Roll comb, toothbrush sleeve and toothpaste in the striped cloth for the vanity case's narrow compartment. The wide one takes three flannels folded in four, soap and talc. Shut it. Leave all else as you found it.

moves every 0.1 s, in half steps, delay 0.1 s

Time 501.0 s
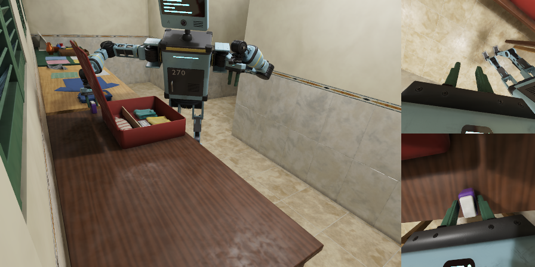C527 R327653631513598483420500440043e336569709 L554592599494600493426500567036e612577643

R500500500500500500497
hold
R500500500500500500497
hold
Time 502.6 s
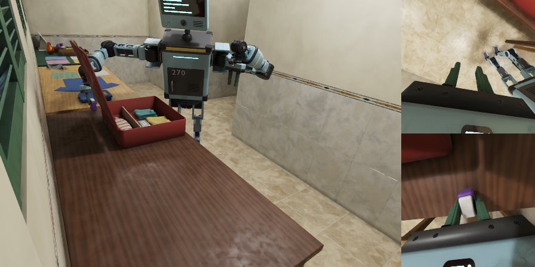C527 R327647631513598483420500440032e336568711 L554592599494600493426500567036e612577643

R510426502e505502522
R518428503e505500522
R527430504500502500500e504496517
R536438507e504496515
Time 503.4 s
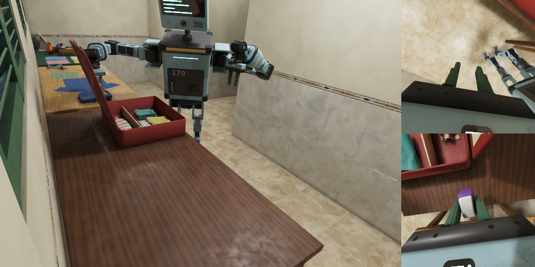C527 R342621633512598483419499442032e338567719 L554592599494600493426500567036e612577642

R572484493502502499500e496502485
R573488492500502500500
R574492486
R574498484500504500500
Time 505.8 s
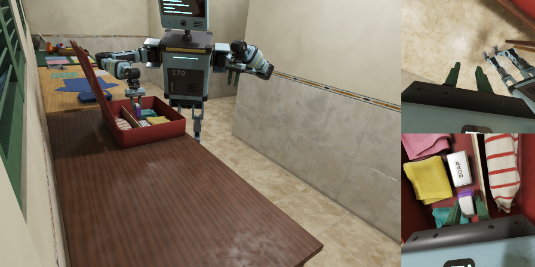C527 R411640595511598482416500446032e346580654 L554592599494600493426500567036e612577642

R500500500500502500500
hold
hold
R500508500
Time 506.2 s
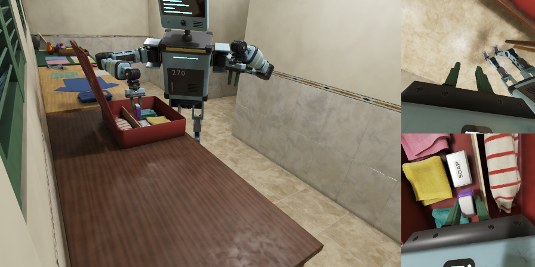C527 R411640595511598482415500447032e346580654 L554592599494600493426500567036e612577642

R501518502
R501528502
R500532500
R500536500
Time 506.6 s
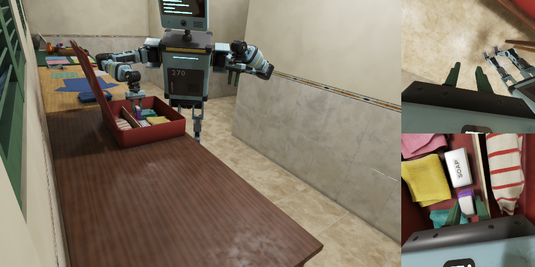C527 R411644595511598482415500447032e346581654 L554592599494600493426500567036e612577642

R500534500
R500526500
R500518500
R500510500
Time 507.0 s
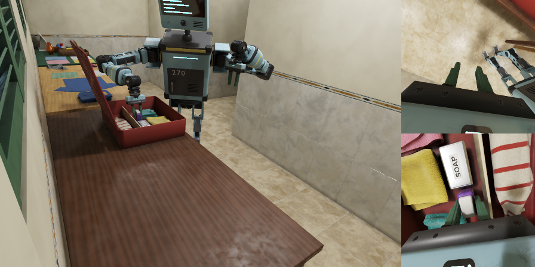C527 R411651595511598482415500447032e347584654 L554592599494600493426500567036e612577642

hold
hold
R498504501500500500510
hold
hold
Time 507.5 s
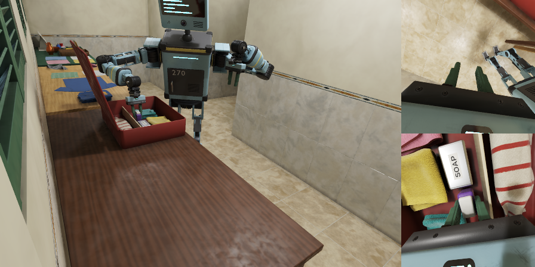C527 R411651595511598482415500447033e347585654 L554592599493600493426500567036e612577642

hold
hold
hold
R500482500
R500464500e496480501
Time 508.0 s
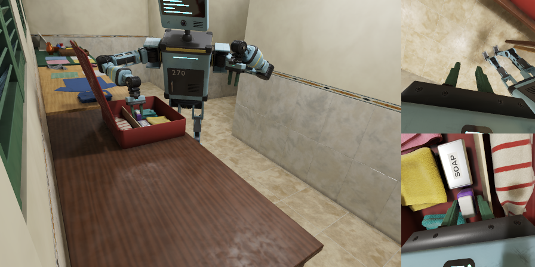C527 R411652595511598482415500447042e347585654 L554592599493600493426500567036e612577642

R498446501e494472502
R497438505
R495434507499500498500
R491432508496500498500
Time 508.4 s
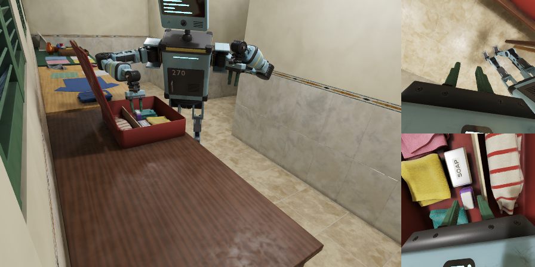C527 R411641596511598482415500447042e346580655 L554592599493600493426500567036e612577642

R486436509493500495500
R485436510492500493500
R482436512489500493500
R481438515487500493500
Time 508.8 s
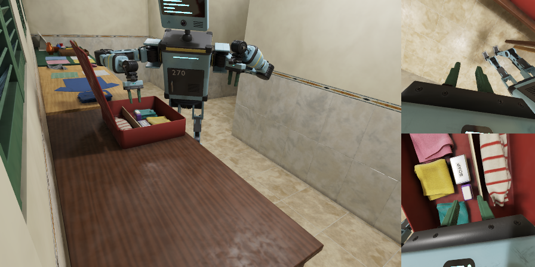C527 R408627598514596478415500447042e342575661 L554592599493600493426500567036e612577642

R484446515488498492500
R484450513489498493500
R486460511491500495500
R489472509493500495500
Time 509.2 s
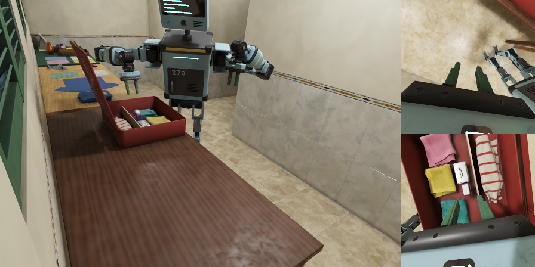C527 R404614601519593469416500446042e338572671 L554592600493600493426500567036e612577643

R494484505496500495500
hold
hold
hold
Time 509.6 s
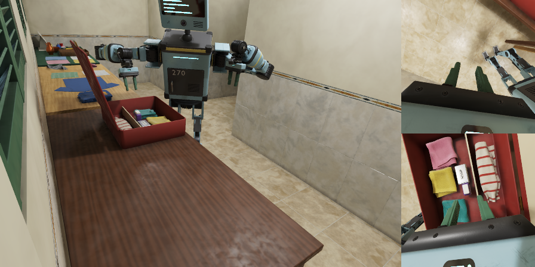C527 R403610603522591465415500447042e337571676 L554592600493600493426500567036e612577643

hold
B500500499
B498501491
B494503476
B489506459
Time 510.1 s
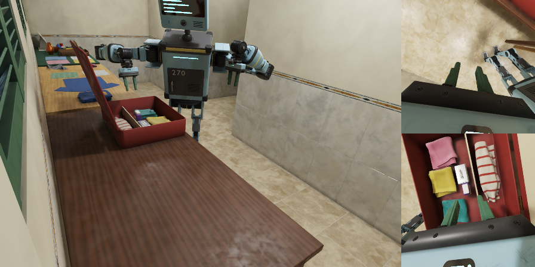C527 R402611603522591465415500447042e337571677 L553592599493600494426500567036e611577642

B486508446
B484509437
B483509433
B483509435
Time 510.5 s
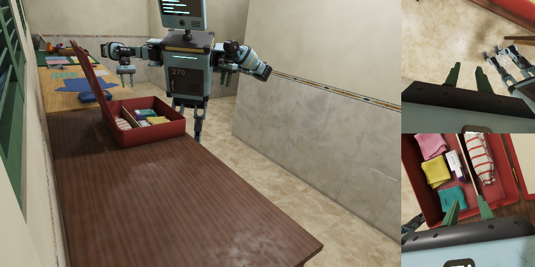C527 R391610622516591462408500461042e338571705 L540592595493600495437500578036e603577628

B485508442
B488507453
B491505467
B496502483
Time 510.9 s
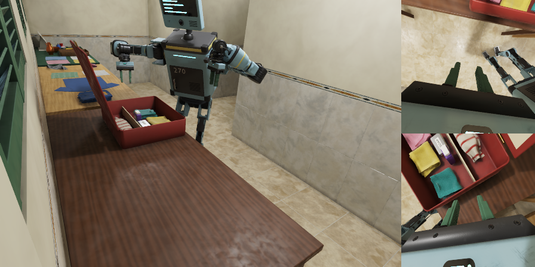C527 R382610646509591460403500478042e344571737 L524592593492600496452500588036e592577614

hold
hold
hold
hold
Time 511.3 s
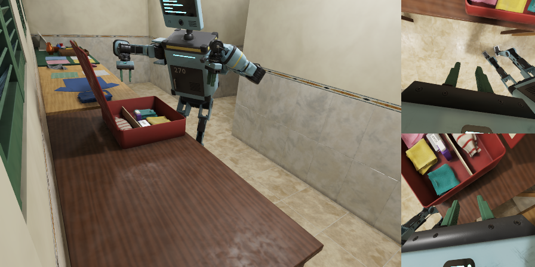C527 R380611650508591460402500481042e346571742 L521592592492600496455500589036e590577612

hold
hold
hold
R493496485493504498503
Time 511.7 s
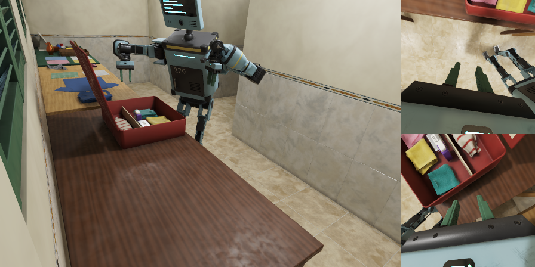C527 R381610650508591460402500481042e346571742 L521592592492600496455500589036e590577612

R487490472486510496500
R480486460481516492500
R475482450477518490500
R472480446474518490500
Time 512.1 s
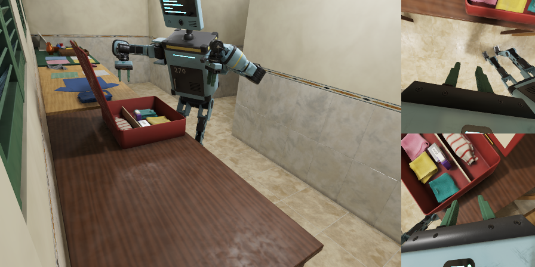C527 R378609644508587451401502487045e346571742 L521592592492600496455500589036e590577612

R470478447474518490500
R468474451474516490500
R467472452471516490500
R463470455471516490500
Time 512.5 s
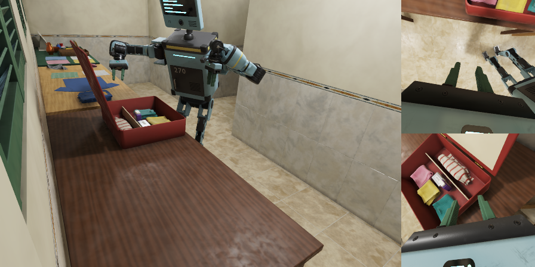C527 R371604633506575435400508499045e346572742 L521592592492600496455500589036e590577612

R463468458472514491500
R462466459472514491500
R461464462470514491500
R461462465470512491500
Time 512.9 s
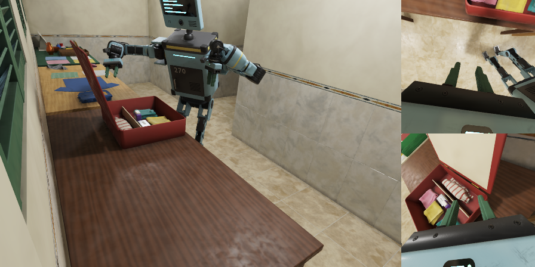C527 R363597624503560420402515508045e346572743 L521592592492600496455500589036e590577612

R459462469470510491500
R459458472470508491500
R459458474470506491500
R460456479468506492500
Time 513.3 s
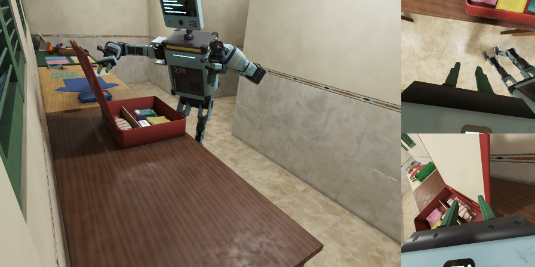C527 R354588617499540408404524511045e346573744 L521592592492600496455500589036e590577612

R461454483468504492500
R463454486468502492500
R462454492467500494500
R468456498468496495500
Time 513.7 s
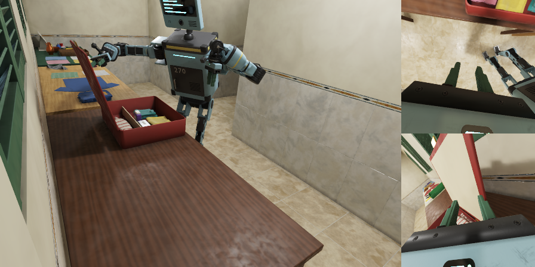C527 R345578613498517401405532507045e346574744 L521592592492600496455500589036e590577612

R468454502468492495500e499488506
R472456510469490497500
R477458516469488497500
R484468521472482497500
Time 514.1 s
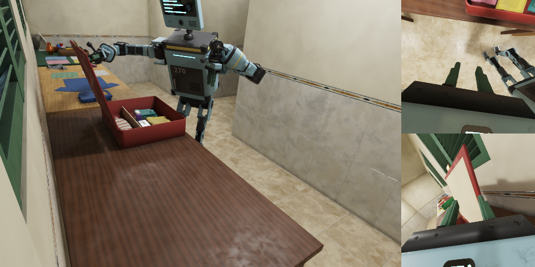C527 R339568614503492400406535494045e346572745 L521592592492600496455500589036e590577612

R487474526474480500500
R495478532478476502500
R499486537481472502500
R499492537484470503500
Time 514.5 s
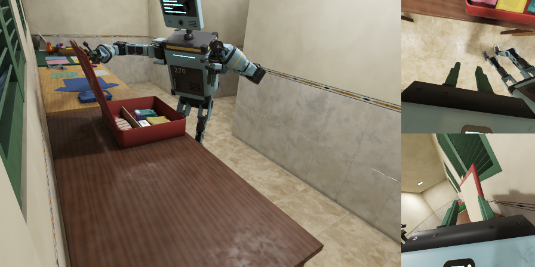C527 R336562620518474405409532474045e346572746 L521592592492600496455500589036e590577612

R494496531490470503500
R475490507494474502500
R454482481497480503500
R452478457498488501500
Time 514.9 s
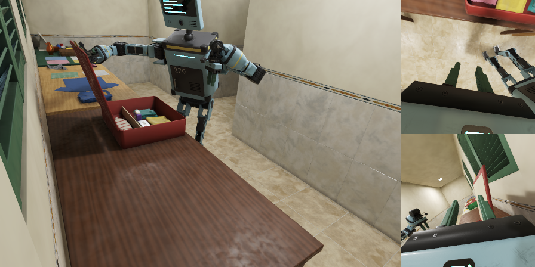C527 R334561626538467414416527453045e346572742 L521592592492600496455500589036e590577612

R457478444
R468480441
R477484444
R489490452
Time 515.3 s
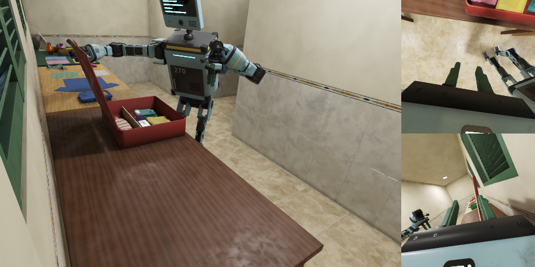C527 R324556615543467416419526448045e345572724 L521592592492600496455500589036e590577612

R495494463
R496496480
hold
hold
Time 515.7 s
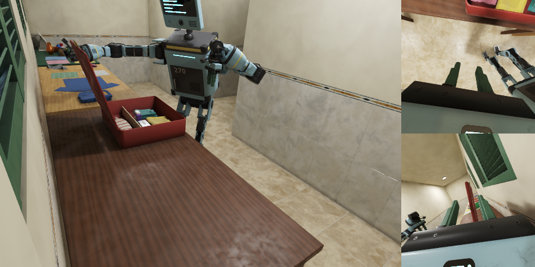C527 R323554607543467416419526448045e347571714 L521592592492600496455500589036e590577612

hold
R507502489500500500496
R514502479
R520500471500500500496
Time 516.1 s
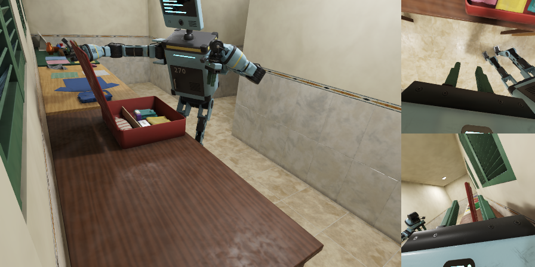C527 R323554606543467416418526448044e347571713 L521592592492600496455500589036e590577612

R524500465500500500496
R525500461
R524500463500500500496
R519500469
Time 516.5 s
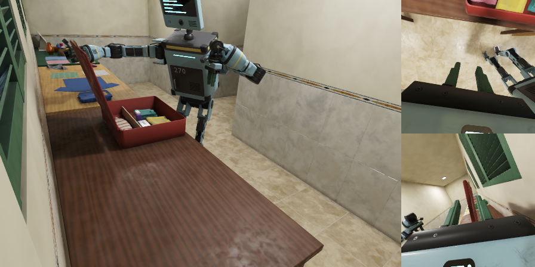C527 R328554599543467416419526448037e348572708 L521592592492600496455500589036e590577612

R512502480e505494483
R505502491
hold
R500498500
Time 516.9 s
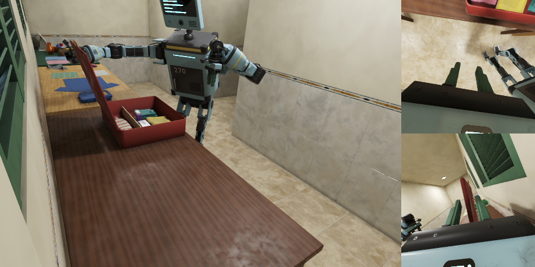C527 R331555594543467416419526448033e349571705 L521592592492600496455500589036e590577612

hold
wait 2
R500500500500500500496
hold
R500500500500500500496
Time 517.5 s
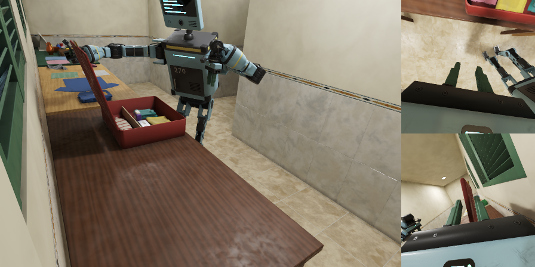C527 R331554594543467416419526448029e349571705 L521592592492600496455500589036e590577612

hold
R500500500500500500496
hold
hold
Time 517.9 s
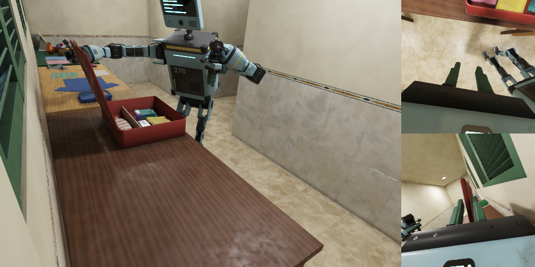C527 R331554594543467416419526448021e349571705 L521592592492600496455500589036e590577612

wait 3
R518494509497500505497
R536490519493500511500
R551486534490500516500
R560488539486500521500
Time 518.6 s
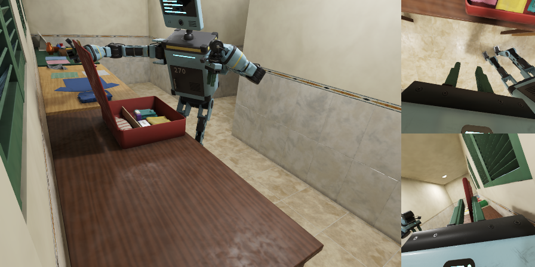C527 R336553597545466417417520448018e348571709 L521592592492600496455500589036e590577612

R565490542485500523500
R565494542486500521500
R564498544486500521500
R564500544486500521500
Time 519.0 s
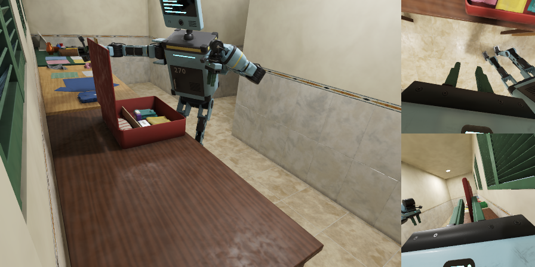C527 R350551605550466420415500447018e345572721 L521592592492600496455500589036e590577612

R565504542486498521500
R565508542486498521500
R562514542486500521500
R562516542486500521500
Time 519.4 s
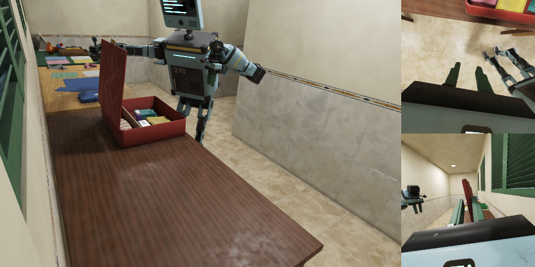C527 R364553615555467424417481448018e345573731 L521592592492600496455500589036e590577612

R562518542485498523500
R561522541485498523500
R560528539486498521500
R559530537486500521500
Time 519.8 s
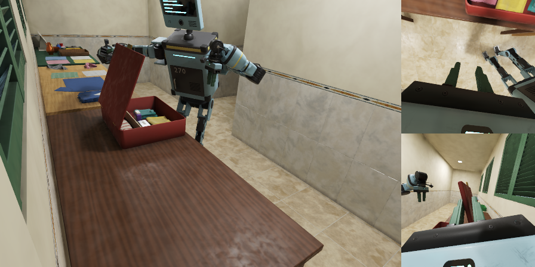C527 R378557623561468427422462451018e345574739 L521592592492600496455500589036e590577612

R556532537486500521500
R556536537486498521500
R555540536486498521500
R553544537486500521500
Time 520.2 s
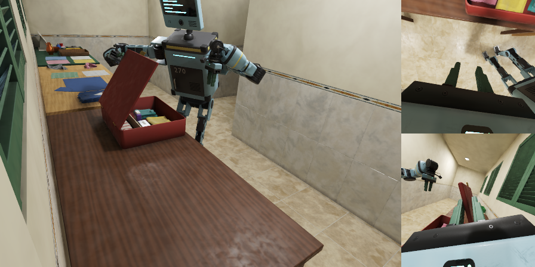C527 R391565631566472431429445455018e346575745 L521592592492600496455500589036e590577612

R552546535485500520500
R549548532485500520500
R545552530486500521500
R545554530486498521500
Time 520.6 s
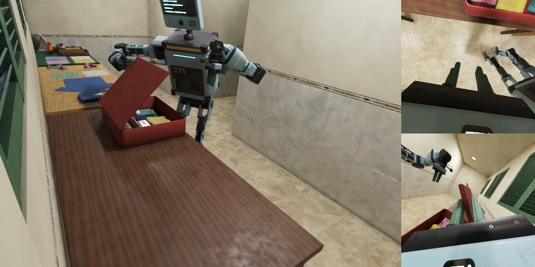C527 R402575638570475433439430462018e347575749 L521592592492600496455500589036e590577612

R544558529486498521500
R541560526486500521500
R539560525486500521500e499502496
R536564525486498521500e499506493
